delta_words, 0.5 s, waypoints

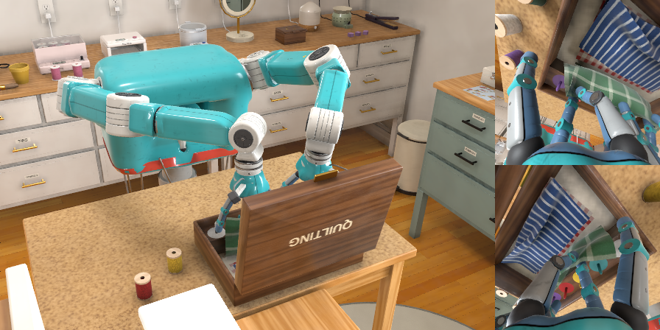R 6 683 936, 3 100 -6, -41 7 91, 0, tips 0 -7 126, 75 0 122, 0 6 127, -75 0 122. L 144 670 1013, -8 97 22, 16 23 -96, 0, tips 0 6 125, 76 0 122, 0 -6 128, -75 0 122. Base. Camera 794, 0 50 87, 100 0 0

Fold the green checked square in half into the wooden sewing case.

R right 11 down 32 near 20 tipnear 3 ccw 4t500519489i500500499m500472484r500500500 L right 12 down 34 near 21 tipnear 1 cw 3 tipright 4t500482489i500500500m500528483r500500500 B500500499
